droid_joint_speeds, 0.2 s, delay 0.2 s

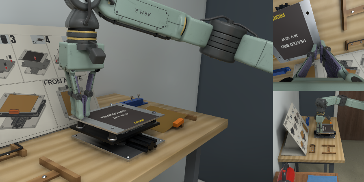R joints -41 105 -84 57 -81 102 -102, 434 607 85, 0 0 -100, -38 92 0, 7. Torso joints 585. Base. Camera -159 628 259, 95 -24 -21, -23 -97 5

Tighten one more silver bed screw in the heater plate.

[-0.04, 0.05, -0.10, -0.08, 0.08, -0.05, 2.18, 1.00, 0.000, 0.000, 0.000, 0.00]
